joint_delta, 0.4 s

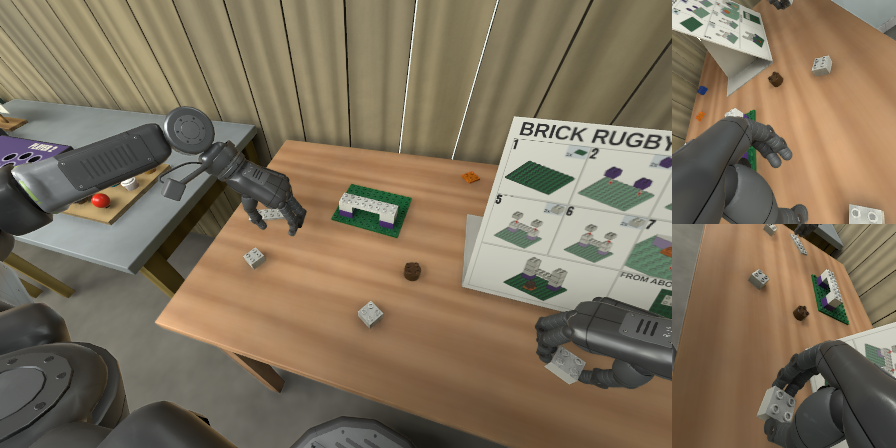R joints 92 69 -88 132 90 -52 -8, 367 -158 73, 0 -1 -100, 34 94 -1, 27, tips 15 25 124, 24 67 125, 6 67 125, -10 40 59, -21 39 53. L joints 70 86 -63 110 117 -66 -56, 399 340 80, 1 0 -100, -29 96 0, 48, tips 15 -15 124, 23 -78 125, 6 -78 125, -10 -41 66, -21 -39 60. Torso joints 185. Base. Camera 145 40 503, 55 35 -76, 46 -88 -7

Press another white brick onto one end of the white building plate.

R520280495500234413988486t501509498i499495499m500495498r500501498l500501498 L486515503461567379282501t500500500i500500500m500500500r500500500l501500500 T499 B500500500
